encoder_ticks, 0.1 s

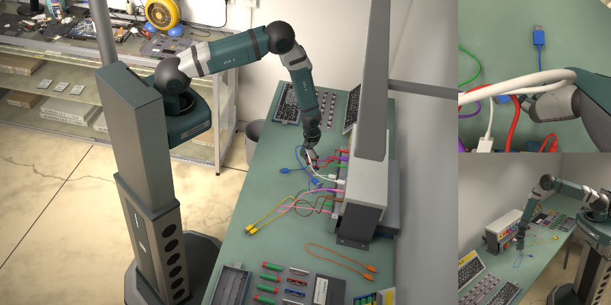R joints 30 66 95 7 -130, 499 -294 50, 23 -66 -71, -3 72 -69, 0, tips 44 52 116, 19 57 124, 5 40 64. Torso joints 838. Base. Camera -527 -981 1255, 46 56 -69, 77 -63 0
2389,2802,3134,2133,569,0,44,52,116,19,57,124,5,40,64,838,0,0,2048

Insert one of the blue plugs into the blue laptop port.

2380,2836,3047,2272,704,0,45,52,116,19,57,124,6,40,64,838,0,0,2048
